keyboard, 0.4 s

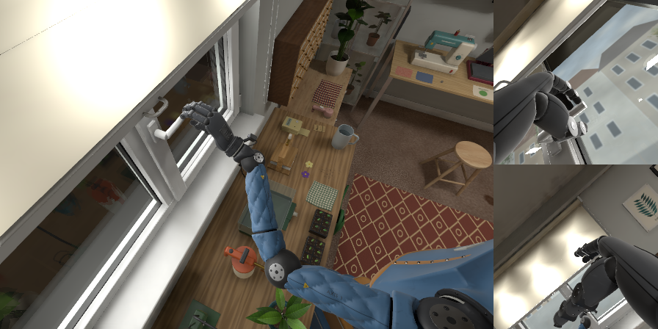R 581 214 427, -89 0 -46, -44 -31 84, 96, tips 17 -13 122, 29 106 124, 6 107 125, -18 107 121. L -148 501 491, -90 15 41, 11 99 -11, 34, tips 17 -24 124, 26 -75 126, 6 -75 126, -15 -71 121. Camera 2075, 2 84 55, 100 -2 0

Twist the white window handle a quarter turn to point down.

R> d2 w1 L> a5 f29 s7 k12 j4 x8 index 0 5 -1 middle 0 5 -1 ring 0 1 -1
